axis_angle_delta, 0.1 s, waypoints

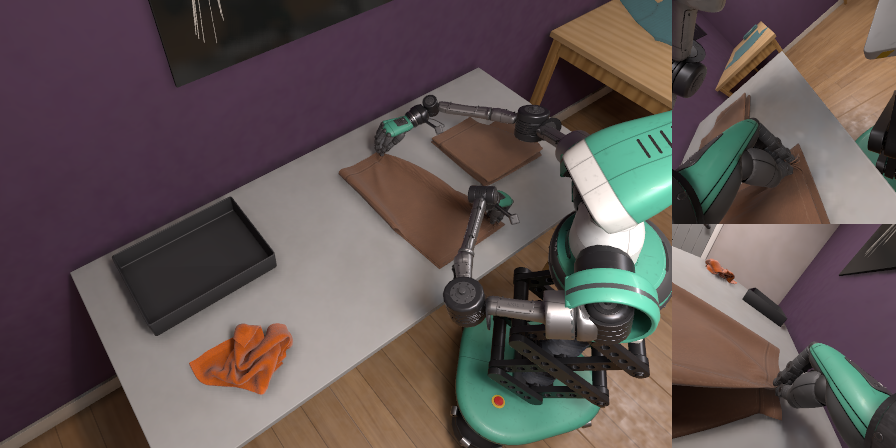R 660 -400 40, 36 31 -88, 67 57 48, 0, tips 13 41 125, 22 50 126, 5 52 126, -12 47 122, -27 49 109. L 260 -201 43, -2 -3 -100, 57 82 -4, 0, tips 13 -38 125, 22 -49 125, 3 -49 127, -13 -48 122, -28 -49 109. Base. Camera 483 834 1279, 16 -58 -80, -96 -26 0

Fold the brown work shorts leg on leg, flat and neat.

right position: -0.3 -0.4 -0.8; rotation: -0.16 0.98 0.14 0.2; thumb: 0.9 4.5 -2.7; index: -0.5 -2.6 -1.4; middle: 0.0 -1.4 -0.7; ring: 0.0 0.1 0.0; little: 0.0 0.1 0.0
left position: -0.4 -0.4 -1.4; rotation: -0.69 0.72 0.01 0.5; gripper: 0.0; thumb: 0.9 -4.5 -2.7; index: -0.4 2.5 -1.4; middle: 0.2 1.5 -0.9; ring: 0.0 0.0 0.0; little: 0.0 -0.1 0.0
base: 0.0 -0.1 0.0
